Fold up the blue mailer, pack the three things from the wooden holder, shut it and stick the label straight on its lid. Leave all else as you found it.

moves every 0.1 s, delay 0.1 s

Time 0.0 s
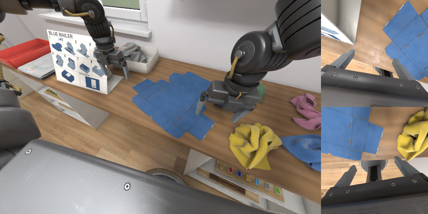C551 R550575304500600500597500474110e609493288 L445582370500600500597500474110e402500328 E515552

hold
R500499500 L500499500
R500496500e500496500 L500496500e500496500
R500492500e500492500 L500492500e500492500
R500488500e500488500 L500487500e500488500
R500484499e500484500 L500484499e500484500
R500480500e500480500 L501480500e500480500
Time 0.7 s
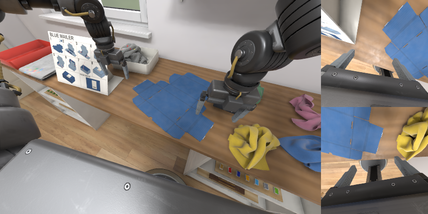C551 R550575304500600500597500474110e609493288 L445581370500600500597500474110e402500328 E515552

R500477500e500478500 L500477500e500478500
R500474500e500476499 L500474500e500476499
R500473499e500475498 L500473500e500475499
R500474499e500476499 L500474499e501476499
R500477500e500478500 L500477499e500478500
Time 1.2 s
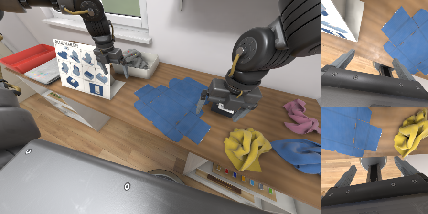C551 R550574304500600500597500474110e609493287 L445580371500600500597500474110e402499328 E515552

R500479500e500478500 L500479500e500479500
R500479500e500478500 L500479500e500479500
R500479500e500479500 L500479500e500478500
R500478500e500478500 L500478499e500478500
R500479500e500478501 L500478500e500478500
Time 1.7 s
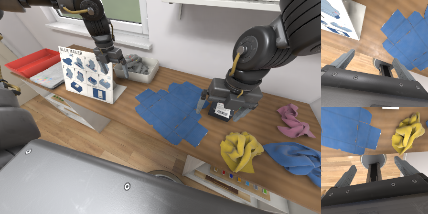C551 R550573304500600500597500474110e609492287 L445580370500600500597500474110e402499328 E515552

R500478500e500478500 L500477500e500478500
R500478500e500479500 L500479500e500479500
R500478500e500478500 L500479500e500479500
R500479499e500479501 L500479500e500479501
R500478499e500478500 L500477500e500477500
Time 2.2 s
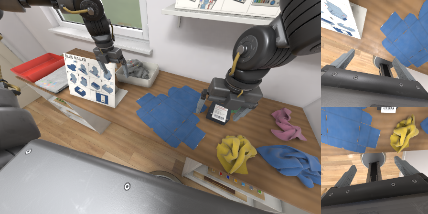C551 R550573304500600500597500474110e609492287 L445580370500600500597500474110e402499328 E515552

R500478500e500478500 L500478500e500477500
R500476500e500477499 L500477499e500477500
R500478500e500478500 L501478499e500478500
R500479500e500478500 L501478500e500478500
R500478500e500478500 L500478500e500478500
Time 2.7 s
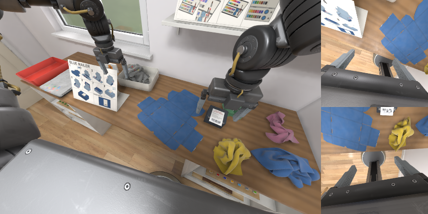C551 R550573304500600500597500474110e609492287 L445580370500600500597500474110e402499328 E515552

R500478500e500479500 L500479500e500479500
R500479500e500479500 L500479500e500479500
R500479499e500479500 L500479500e500479500
R500479499e500479500 L500478500e500479500
R500478500e500478500 L500478500e500478500
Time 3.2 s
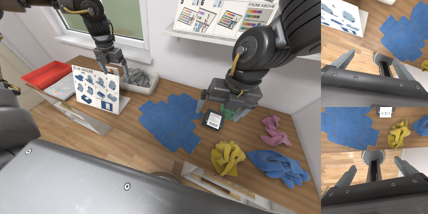C551 R550573304500600500597500474110e609492287 L445580370500600500597500474110e402499328 E515552

R500479500e500479501 L500479500e500479500
R500478500e500478500 L500478500e500478500
R500479500e500478500 L500478499e500479500
R500478500e500478500 L500478499e500478500
R500478500e500479500 L500479500e500478500
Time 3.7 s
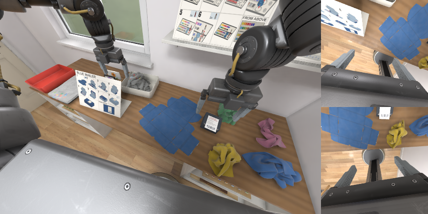C551 R550573304500600500597500474110e609492287 L445580370500600500597500474110e402499328 E515552

R500479499e500479500 L500479500e500479500
R501480500e500480501 L500480500e500480501
R501482500e500481502 L500482500e499480501
R500486500e500484503 L500486500e499483502
R500491499e500488502 L500490500e500489501
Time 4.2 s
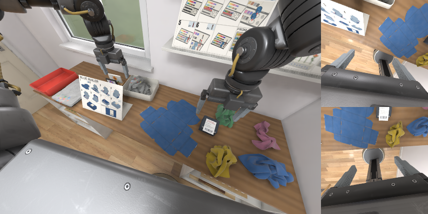C551 R550574304500600500597500474110e609493288 L445581371500600500597500474110e402500328 E515552

R500495500 L500494500e500494500
hold
R500498500
hold
hold
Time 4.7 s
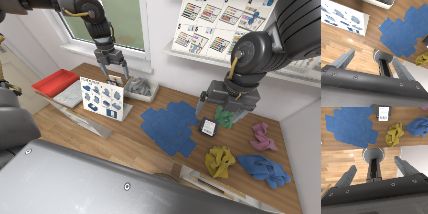C551 R550575304500600500597500474110e609493288 L445582370500600500597500474110e402500328 E515552

hold
R500500500
R498501500500500501500
R495504500500501502500
R492507501499502503500
R488510501499502505500
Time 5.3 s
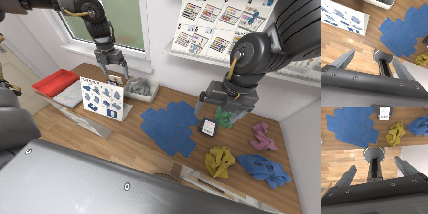C551 R548576304498600500596502473110e609494288 L445582371500600500597500474110e402500328 E515552

R484512501499503507500
R480514500498504509500
R476517499497505510500e504526515
R472518499497506512500e504533517
R468519498496508514500
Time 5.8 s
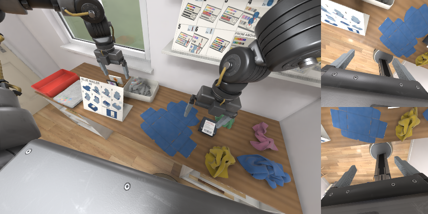C551 R538583304484599497593514467110e610503294 L445582371500600500597500474110e402500328 E515552

R464519496495510515500
R461518495493512517500
R458516494491513518500e504550515
R456514493489515520500e504556513
R454512493488518521500e502558510
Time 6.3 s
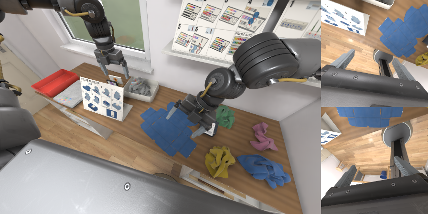C551 R519592302456589491578533447110e611523302 L445582371500600500597500474110e402500328 E515552

R456508495486520521500e503560506
R458504500483523522500e504563501
R463502509481528523500e508566494
R470504519478532522500e509569488
R479506528476535521500e509569482
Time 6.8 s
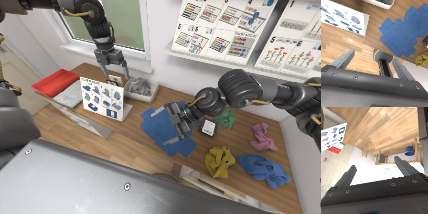C551 R498596303424564494535534413110e613554305 L445582371500600500597500474110e402500328 E515552

R488511535474538520500e508568476
R497517537472539519500e508566470
R505523537470539519500e506564465
R510528533470539518500e503562461
R514530528469540518500e499560458
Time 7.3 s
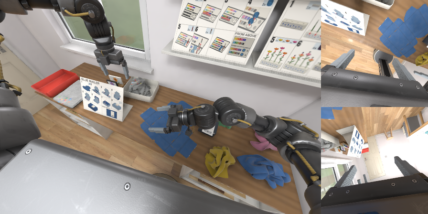C551 R495604320412540525467487406110e616586292 L445582370500600500597500474110e402500328 E515552

R515527520469539519500e494555457
R516526513469539520500e490553454
R519526507470538520500e487549453
R524529502469538520500e485546450
R528533496469537519500e484541449
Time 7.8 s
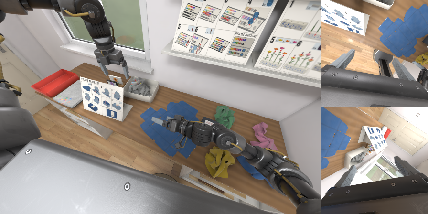C551 R503618328428537559436432465110e613613271 L445582370500600500597500474110e402500328 E515552

R531535490469536517500e484535448
R533539484469536516500e483530448
R533540479470535515500e483526449
R531541473471533513500
R530539468473531511500
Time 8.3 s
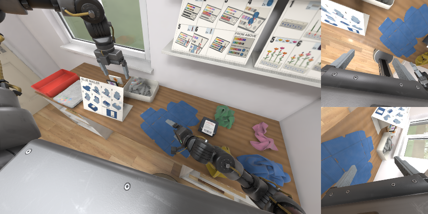C551 R519637321457556570462418542110e606630246 L445582371500600500597500474110e402500328 E515552

R528537465474529509500e483514453
R526535463475528508500e483511455
R523530462478526507500e486508461
R519526462480523506500e489505467
R518522466482520504500e491503472
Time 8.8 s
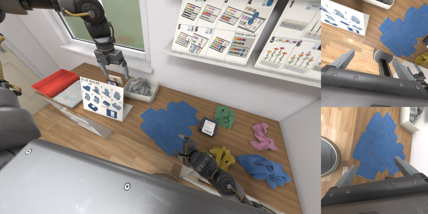C551 R532654303477579557504442582110e599636224 L445582371500600500597500474110e402500328 E515552

R514519468484517503500e492501476
R511515472487514502500e494500481
R509511478490511501500e496500485
R506508483492508501500e496500489
R504505489495505501500e497500493
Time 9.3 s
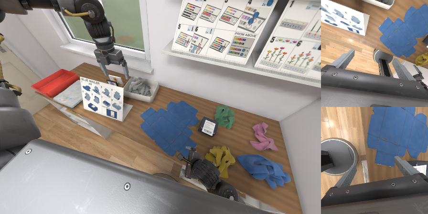C551 R538662288486590542529463588110e595637211 L445582371500600500597500474110e402500328 E515552

Re499500497
hold
hold
L501500500
L502501500500501500500
L505504501501503499500
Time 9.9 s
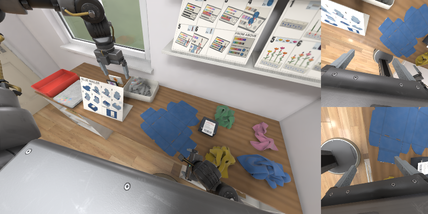C551 R538663286487591539532467589110e595637209 L445582371500600500597500474110e402500328 E515552

L509508503501505499500
L514513505502508498500
R500500500 L520517506502511497500e505513511
L525521506503513496500e506517513
L530525507504515495500e507520514
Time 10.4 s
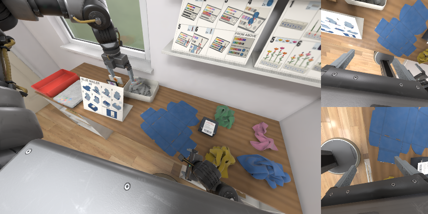C551 R538664286487591539532466589110e595637209 L452588373503600502592498461110e404503331 E515552

L535528506505517494500e509523515
L542531504505518493500e509527516
L548533502506520491500e511532517
L552535499507520489500e510535516
L557535496508520487500e509538515
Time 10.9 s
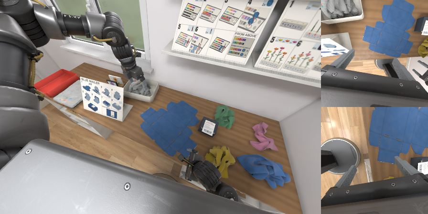C551 R538663286487591539532466589110e595637209 L473603375517598508575492434110e409516339 E515552

L561534492508520486500e511544515
L563532489509519484500e511549513
L565531485510517482500e509552510
Re500500500 L565527483510514481500e509555507
L563521481510511481500e509556504
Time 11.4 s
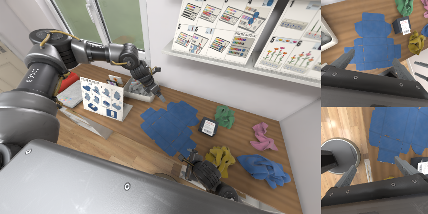C551 R538663286487591539532466589110e595637209 L504620370545589512547488413110e415538346 E515552

Re499500501 L559517481510508480500e507560499
L554513481511504480500e507561495
L547509484510500481500e505562490
L540507486509496483500e504565485
L531506491508492484500e503564480
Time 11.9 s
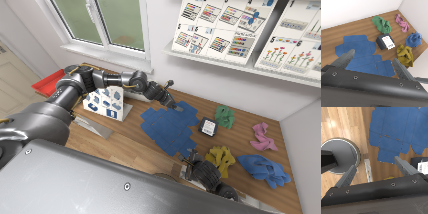C551 R538663286487591539532466589110e595637209 L531627361571567521536491407110e420567346 E515552

L522507495507489486500e501563475
L512508498506486489500e500560471
L503511500504483493500e501558467
L494515500501481496500e501555464
L487520499499480499500e503552461
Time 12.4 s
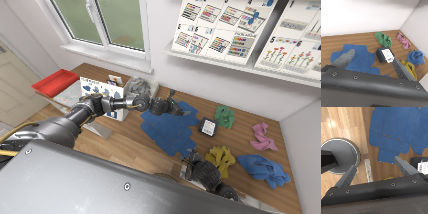C551 R538664286487591539532466589110e595637209 L539632360574551543554492417110e421597334 E515552

L481523495497479503500e504549459
L476526491494479506500e507545457
L472528485491479508500e508540456
L469529480488480510500e509535456
L467530475486482511500e510531457
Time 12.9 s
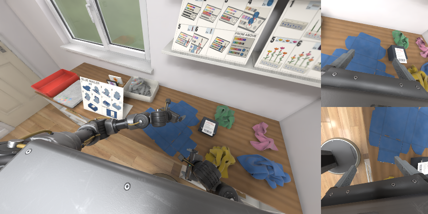C551 R538663286487591539532466589110e595637209 L528644355551562560581491442110e423620313 E515552

L468528473486485512500e509526461
L469525471485487511500
L471522469485488510500
L473520469486490510500
L476517472488492509500
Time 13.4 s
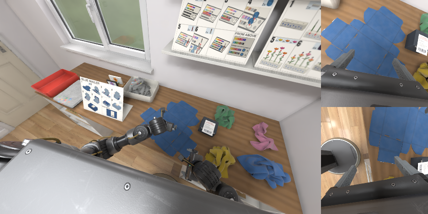C551 R538663286487591539532466589110e595637209 L512657341524583550593495464110e428634291 E515552

L480513476489493507500
L484510480491494506500
L488507484493496504500
L493504490495498503500
L496502495
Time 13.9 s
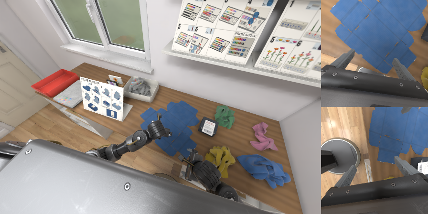C551 R538663286487591539532466589110e595637209 L504663330511592537597499474110e430637282 E515552

hold
hold
hold
B500500503
B501500510
B501500520
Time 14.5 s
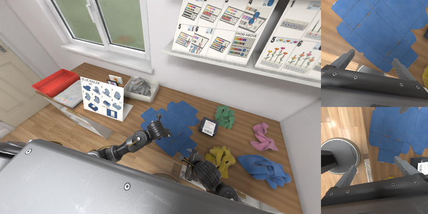C551 R538663286487591539532466589110e595637209 L503663329510593536597500474110e430638281 E515552

B501500531
B502500540
L499500500 B503500548
R499500500 L499500500 B503500556
B503500563
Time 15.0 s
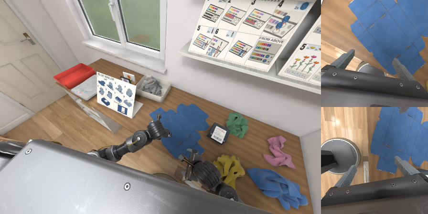C551 R538663286487591539532466589110e594637207 L503663329510593536597500474110e431638282 E515552

B504500570
L499500500 B504500574
B504500579
B504500581
B504500581
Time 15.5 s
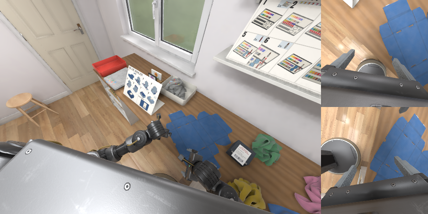C551 R538663286487591539532466589110e594637206 L503663329510593536597500474110e432638282 E515552

B504500581
B504500578
B504500577
B504500571
B504500567
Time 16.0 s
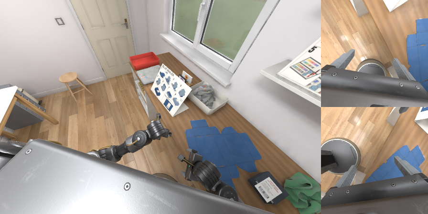C551 R538663286487591539532466589110e594637206 L503663329510593536597500474110e432638282 E515552

B504500559
B503500551
B502500544
B502500535
B502500525
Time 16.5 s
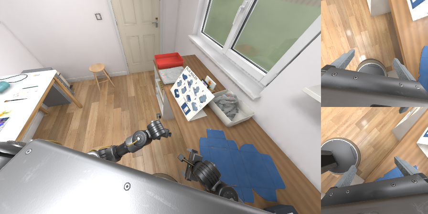C551 R538663286487591539532467589110e594637208 L503663329510593536597500474110e431638281 E515552

L501500500 B501500514
R501500500 L502500500 B501500507
B508500510
B520500523
R500501503499500500500 B533501538
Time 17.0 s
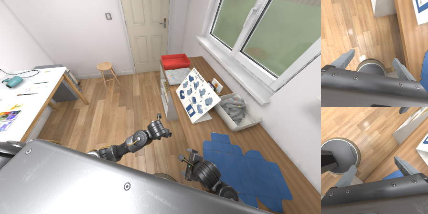C550 R538663287487591540532466588110e594637209 L503663330510593537597500474110e431638282 E515552

L499503506 B544502552
L499503506 B552503562
R499500502 L498501502 B560504570
B563504572
B563504572
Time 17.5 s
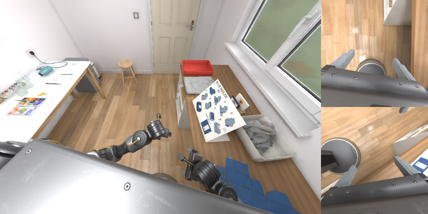C551 R538663287487591539532467589110e592637203 L503663329510593536597500474110e430638279 E515552

B560504570
B557504566
B549503555
B540502544
L500499498 B527501530
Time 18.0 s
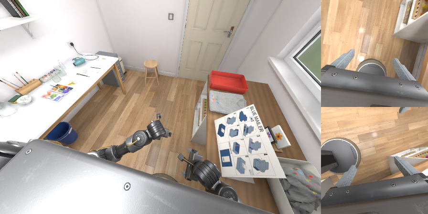C551 R538663286487591538532467589110e593637204 L503664329510593536597500474110e430638278 E515552

B515501517
R500499495 L501498496 B505501504
B500501494
B500501489
L500500500 B501501484
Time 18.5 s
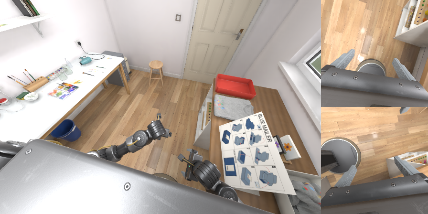C551 R538663287487591539532467589110e594637210 L503663330510593536597500474110e430638281 E515552

R501500502 B501501479
B501501473
B502501468
L501499498 B502500463
B503500458
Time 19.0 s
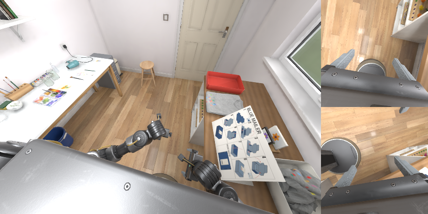C551 R538663286487591539532467589110e594637210 L503663329510593536597500474110e430638279 E515552

L501500501 B503500453
B503500448
R501500500 B503500444
B504500440
B505500436
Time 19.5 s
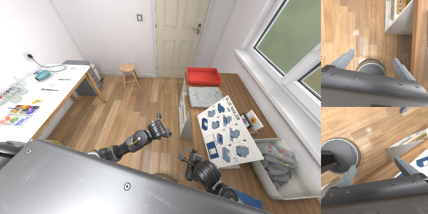C551 R539663286487591539532467589110e594637211 L503663329510593536597500474110e429638279 E515552

B505500432
R500500500500501500500 B505500430
R500500500 B505500427
B505500424
B505500420
